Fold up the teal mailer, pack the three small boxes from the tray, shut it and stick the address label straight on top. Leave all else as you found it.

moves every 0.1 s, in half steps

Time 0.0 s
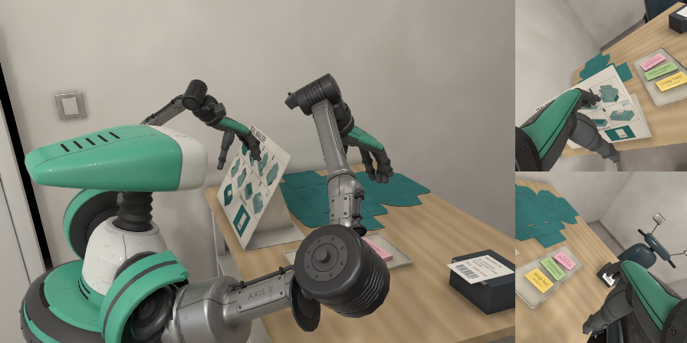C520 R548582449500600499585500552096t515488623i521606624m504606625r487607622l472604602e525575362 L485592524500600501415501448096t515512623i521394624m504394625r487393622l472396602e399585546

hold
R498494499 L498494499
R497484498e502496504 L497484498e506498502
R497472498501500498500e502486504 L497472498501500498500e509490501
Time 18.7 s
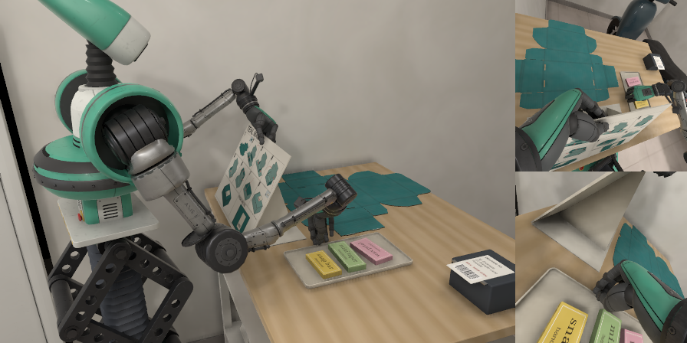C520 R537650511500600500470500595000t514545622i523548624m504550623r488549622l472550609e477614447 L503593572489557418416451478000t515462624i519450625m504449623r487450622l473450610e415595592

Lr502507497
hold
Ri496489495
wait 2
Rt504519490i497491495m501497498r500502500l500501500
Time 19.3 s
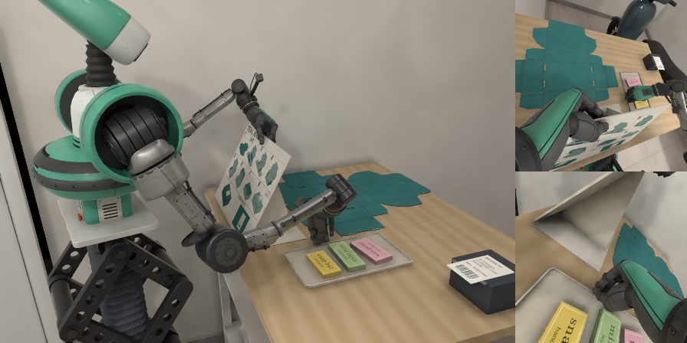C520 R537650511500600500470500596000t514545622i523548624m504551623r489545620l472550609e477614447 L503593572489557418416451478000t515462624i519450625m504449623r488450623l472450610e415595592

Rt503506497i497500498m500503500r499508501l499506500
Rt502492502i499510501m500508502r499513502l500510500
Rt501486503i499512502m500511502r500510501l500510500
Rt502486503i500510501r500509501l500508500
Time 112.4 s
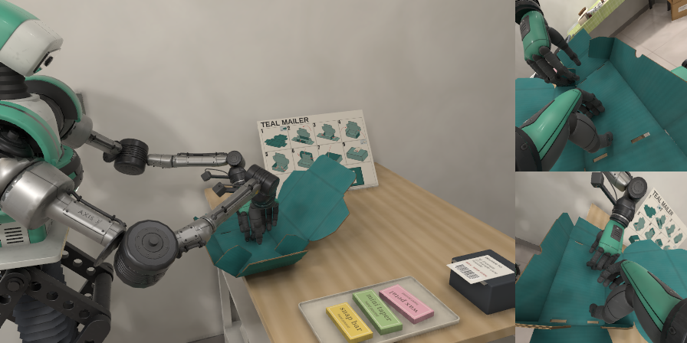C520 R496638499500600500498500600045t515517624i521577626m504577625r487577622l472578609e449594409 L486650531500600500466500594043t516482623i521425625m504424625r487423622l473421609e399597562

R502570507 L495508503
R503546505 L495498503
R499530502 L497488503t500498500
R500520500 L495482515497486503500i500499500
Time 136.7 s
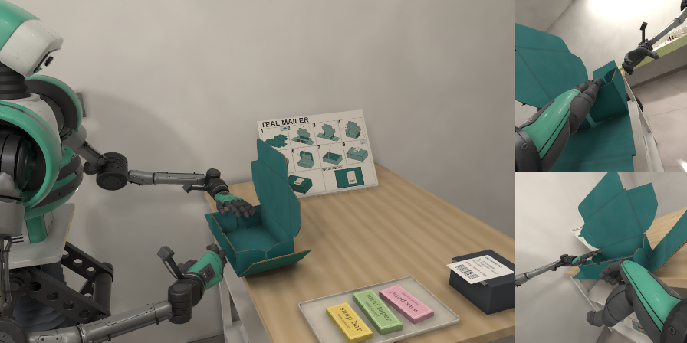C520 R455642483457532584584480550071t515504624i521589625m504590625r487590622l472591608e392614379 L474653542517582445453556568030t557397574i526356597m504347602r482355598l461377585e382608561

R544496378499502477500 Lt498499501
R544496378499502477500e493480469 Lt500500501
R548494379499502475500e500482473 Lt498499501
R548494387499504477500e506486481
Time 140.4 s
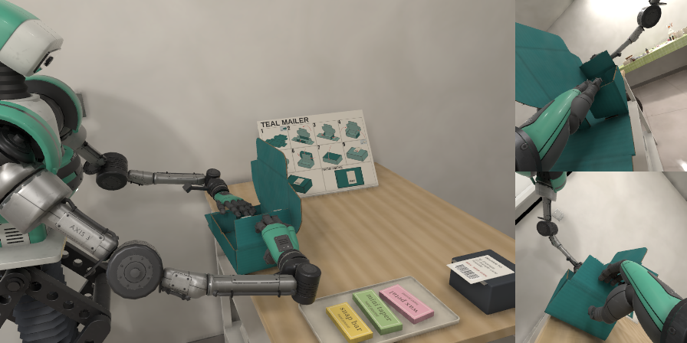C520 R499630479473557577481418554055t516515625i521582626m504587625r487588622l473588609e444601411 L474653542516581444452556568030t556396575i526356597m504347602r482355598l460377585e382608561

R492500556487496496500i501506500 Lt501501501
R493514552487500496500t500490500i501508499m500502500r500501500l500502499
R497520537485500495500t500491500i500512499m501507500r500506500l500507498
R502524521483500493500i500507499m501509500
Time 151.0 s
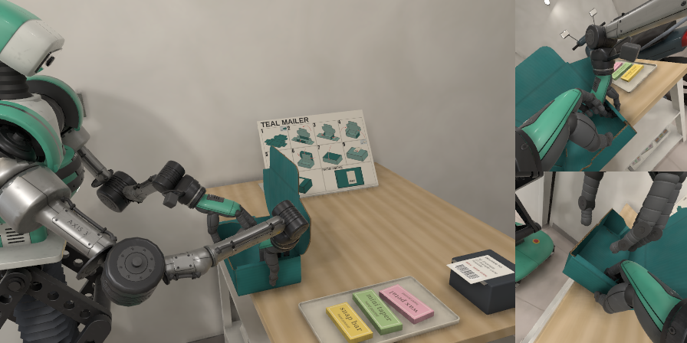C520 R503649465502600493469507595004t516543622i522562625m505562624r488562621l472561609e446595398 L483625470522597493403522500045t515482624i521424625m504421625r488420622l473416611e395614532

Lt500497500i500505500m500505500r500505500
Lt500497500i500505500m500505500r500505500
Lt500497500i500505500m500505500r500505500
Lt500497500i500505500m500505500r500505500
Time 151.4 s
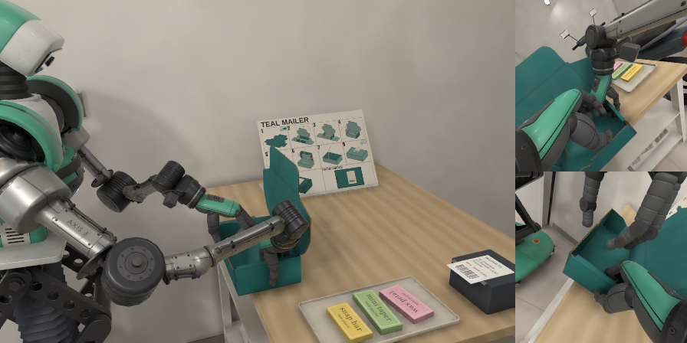C520 R503649465502600493469507595004t516543622i522562625m505562624r488562621l472561609e446595398 L483625470522597493403522500035t515479624i521430625m504427625r488426622l472410609e395614532

Lt500497500i500505500m500505500r500505500
Lt500497500i500505500m500505500r500505500
Lt500497500i500505500m500505500r500505500
Lt500497500i500505500m500505500r500505500
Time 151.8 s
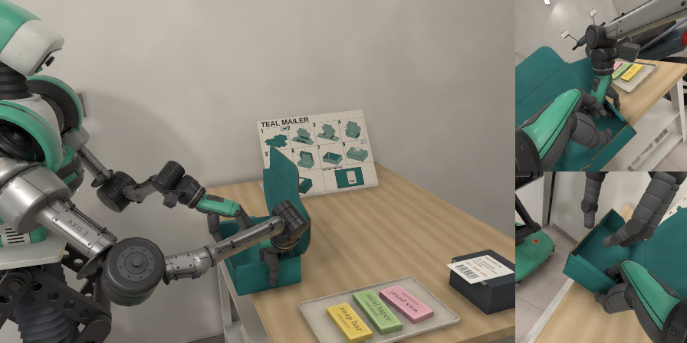C520 R503649465502600493469507595004t516543622i522562625m505562624r488562621l472561609e446595398 L483625470522597493403522500026t515476624i521436625m504433625r488433622l472410609e395614532

L504504495t500497500i500505500m500505500r500505500
L509510484t500497500i500505500m500505500r500505500
L514514475t500497500i500505500m500505500r500505500
L516516473t500496500m500505500r500505500
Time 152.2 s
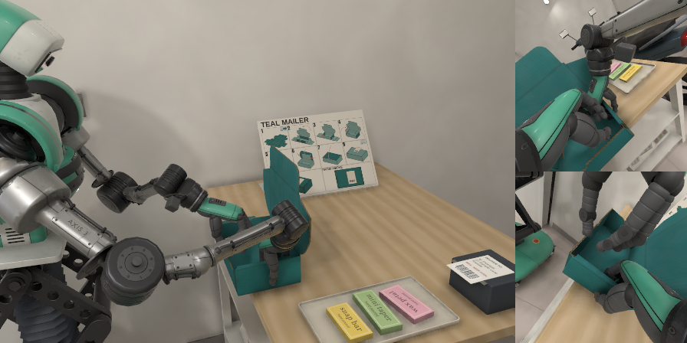C520 R503649465502600493469507595004t516543622i522562625m505562624r488562621l472561609e446595398 L485627467522597493402522500016t515472624i521443626m504440625r488439622l472410609e396613530

L513512479m500504500r500505500
L507506490t499496500
Lt499496500
Lt500496500
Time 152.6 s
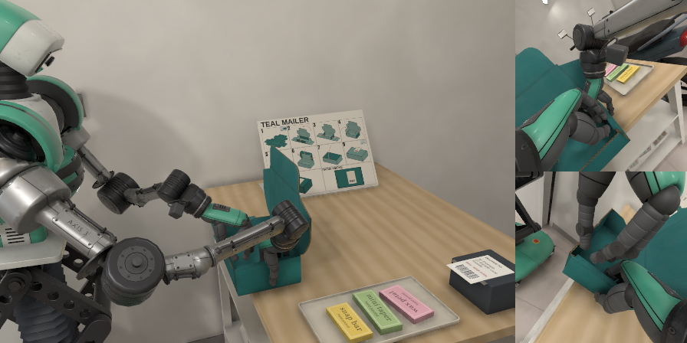C520 R503649465502600493469507595004t516543622i522562625m505562624r488562621l472561609e446595398 L487629464522597493403522500009t515468624i521444625m504444625r488443622l472410609e397613528

Rt500521489i498484494r500499500l500498500 Lt500496500
Lt500496500
Lt500498499i500502499m500501499
R498498499 Lt501493497i500504498m500503499
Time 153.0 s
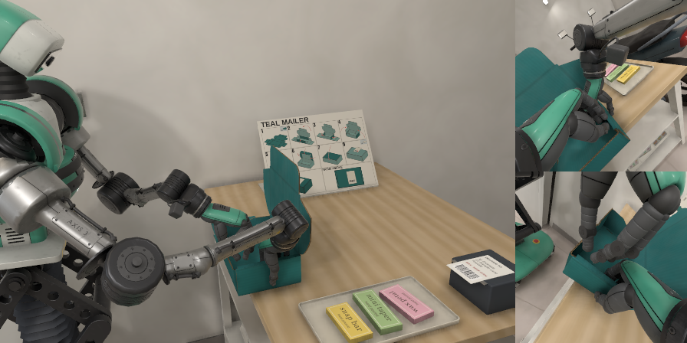C520 R503649465502600493469507595004t516543622i521561625m505562624r488562621l472560609e446595398 L487629464522597493403522500004t515463624i521445625m504444625r488444622l472410609e397613528

R499498498 Lt500500499i501500500m499500500l500504500
Lt500496499i500502500m500501500l500510500
Lt501490497i500505498m500502499l500514500
Lt502482493i499509496m500504498l500516500
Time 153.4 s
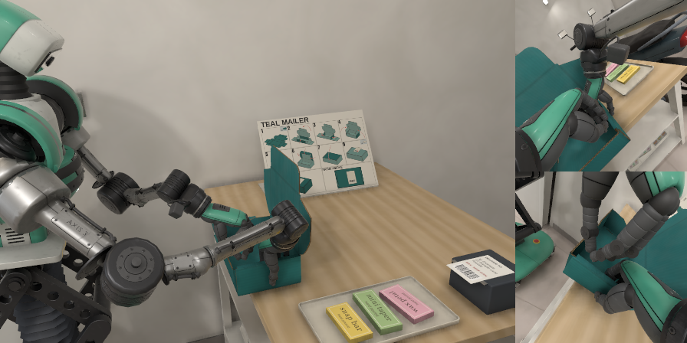C520 R503649465502600493469507595004t516543622i520561625m505562624r488562621l472560609e446595398 L487629464522597493403522500000t515458622i521448624m504446624r488444622l472420609e397613528

Lt502487495i499507497l500516500
L507504504t501497499i499503499m500499500l500516500
L514510508t500506502i500499500m500497501
L512514508500498500500
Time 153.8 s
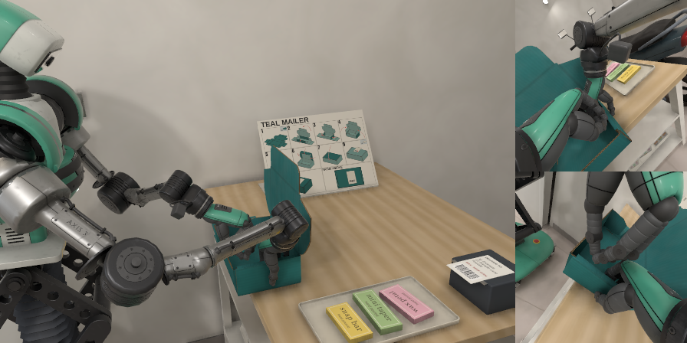C520 R503649465502600493469507595004t516543622i520561625m505562624r488562621l472560609e446595398 L488630465522597493403522500000t515457622i521446625m504446624r488444622l472440609e398613528

L503514503
L500514500t501497499i500502499m500501500
L498516499t501491497i500505498m500502499
L498516499t501490496i500505498m500503499
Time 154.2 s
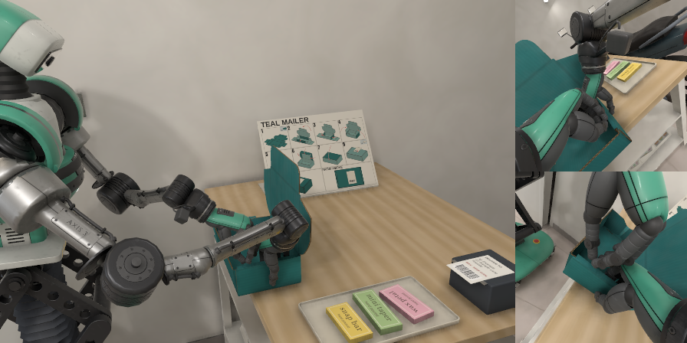C520 R503649465502600493469507595004t516543622i520561625m505562624r488562621l472560609e446595398 L489632465522597493403522499000t515459622i521447624m504446624r488444622l472441609e397613528

L500516500t501496499i500503500m500501500
L500516500t500504501i500499501m500498501
hold
Lt500505502i500495502m500497502
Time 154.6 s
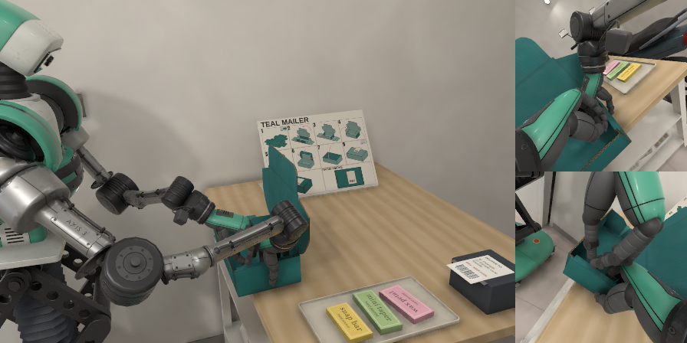C520 R503649465502600493469507595004t516542622i520561625m505562624r488562621l472560609e446595398 L489633465524597492403524499000t514460623i521448624m504446624r488444622l472441609e396614528

Lt501502502m500497502
Rt500519491i500486495l501500500 Li500494502
Rt500515493i500488496m500495498 Li500493502
Rt499512494i500490496r500500501 Lm500498500
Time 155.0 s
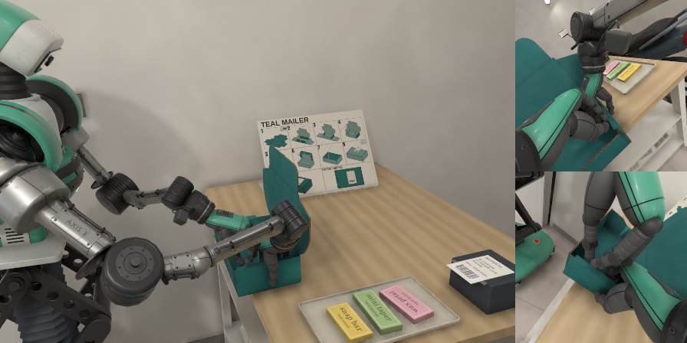C520 R503649465502600493469507595004t516542622i521561625m505562624r488562621l473560609e446595398 L489633465524597492403524499001t515462625i521448624m504444626r488444622l472441609e396614528

Rt499510496i500491497m500496499r500501501 Li500492503
Rt499508497i500492498m500497499r500498499 Li501492503
R500498500i500493498r500497499 Li501492503
Rt500509497i499492498r500498499l500499500 Li501492503
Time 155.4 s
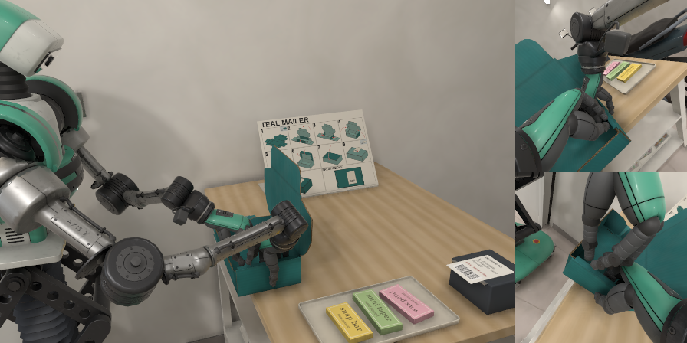C520 R503649465502600493469507595006t515541622i521561625m504561624r488561621l473560609e446595398 L489633465524597492403524499003t515462625i521446625m504443625r488444622l472441609e396614528

Rt500509497i499493498
L501518502
Rl500499500 L501522502i501492502m501500500
Rr500500501 L501524502
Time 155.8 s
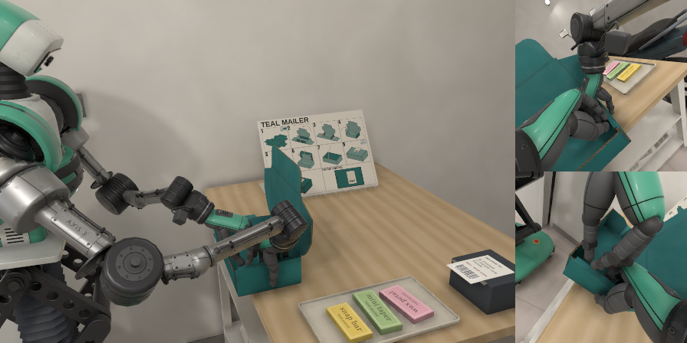C520 R503649465502600493469507595006t515540623i520561625m504561624r488561621l473559609e446595398 L489633465524597492403524499003t515462625i521446625m504443625r488444622l472441609e396614528

Rt501509497 L501526502i501491502
L501526502
Rm500498500r500498499 L501528502m499500500
hold
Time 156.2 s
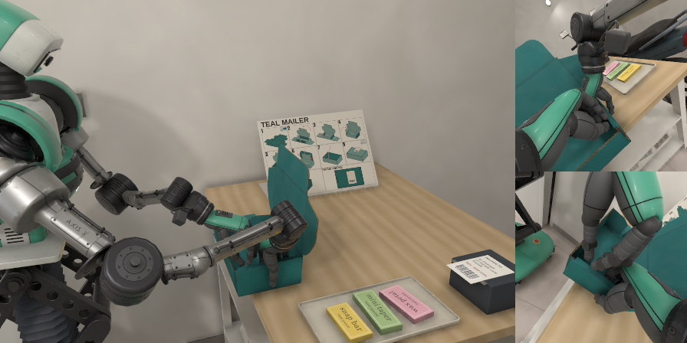C520 R503649465502600493469507595006t515540623i520561625m504561624r488561622l473559610e446595398 L488633465525597492403525499003t515462625i521445625m505444625r488444622l472441609e396614528

Li500491503
hold
hold
hold
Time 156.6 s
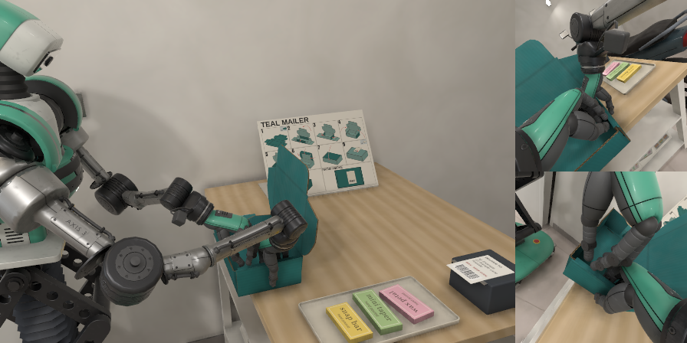C520 R503649465502600493469508595006t514540623i520561625m504561625r488560621l473559609e446595398 L488633465525597492403525499003t515462625i521445625m504444625r488444622l472441609e396614528

hold
Rt501505498i500497499r500499500
Rt500501500i500501500m500501500r500500501
Rt500499500r500501500l500501500
Rt500498500i500502500m500502500r500502500l500502500 Li501490503
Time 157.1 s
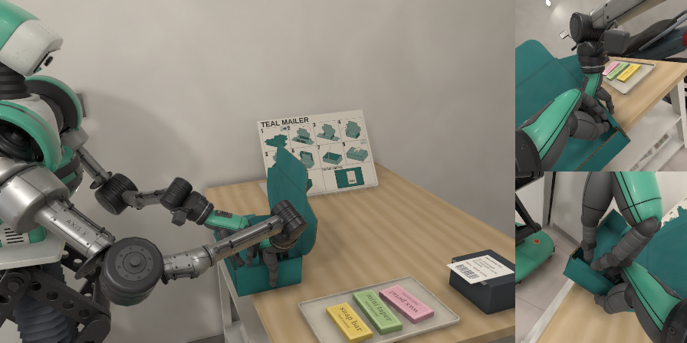C520 R503649465502600493469508595008t514539623i520562625m504562625r488561622l473559609e446595398 L488633465525597492403525499003t515462625i521445625m504444625r488444622l472441609e396614528

Rt500498500i500502500m500503500r500503499l500503500 Li501490502
Rt500497500i500503500m500503500r500503500l500504500 Lm500501500
Rt500493500i500504500m500504500r500504500l500508500
Rt501492501i500502500m500502500l500507500
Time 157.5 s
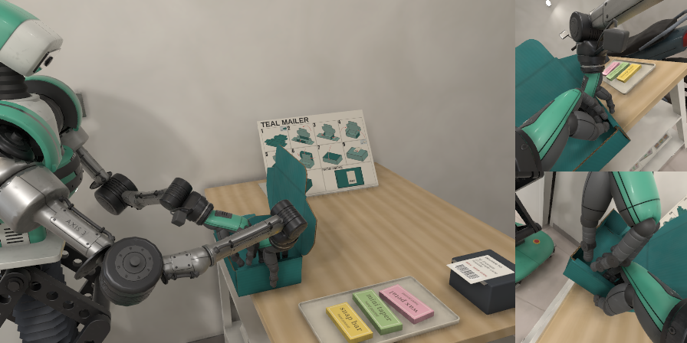C520 R502648465502600493469508595016t514535623i520565625m504565625r488564622l473564610e446595398 L488633465525597492403525499003t515462625i521444625m504445625r488444622l472441609e396614528

Rt501493501 Lm500499500
Rr500501500 L503526505503500505500
hold
Rt500499500 L505526504
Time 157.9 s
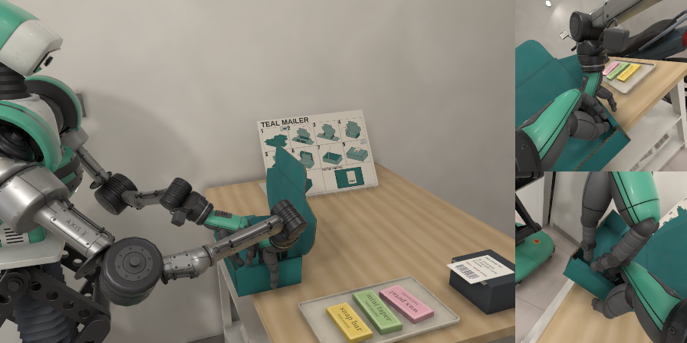C520 R502648465502600493469508595023t515528624i520566625m504566625r488566622l473569610e446595398 L488633465525596492403525500003t515462625i521443625m504445625r488444622l472441609e395614529

R504500499 L505526504i500492503m500498501
R506498500t500499500i501500500 L505528506
R508494502
R508494502 L502530507m500499500
